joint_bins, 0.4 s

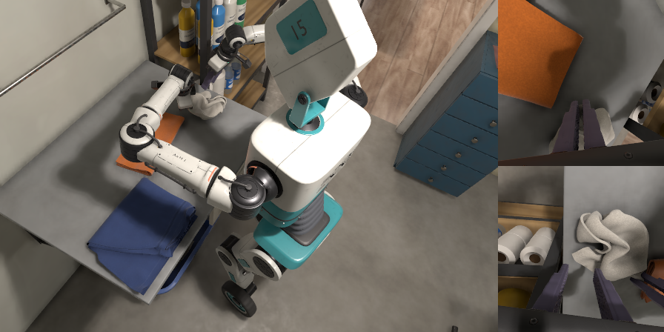R joints 100 38 -101 96 -94 68 49, 564 -139 246, 32 15 -94, -20 98 8, 45. L joints 93 20 -97 87 -98 63 -51, 563 -2 215, 30 -25 -92, 80 -45 39, 8. Torso joints 334. Base. Camera -154 582 1201, 29 -47 -83, -73 -67 12

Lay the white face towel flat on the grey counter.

124 126 127 125 125 125 128 90 128 128 128 128 128 128 128 10 128 128 128 128
